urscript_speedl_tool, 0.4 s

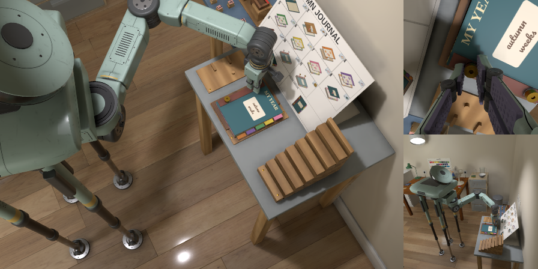R 136 1364 720, 1 100 0, -62 0 -78, 17. Base. Camera 2198, -3 93 37, 100 3 0

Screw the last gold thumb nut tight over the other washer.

speedl(in_tool([0.002, 0.001, 0.003, 0.00, 0.01, 2.24]), a=5)
rq_move(254)
set_base([0.000, 0.000, 0.000])
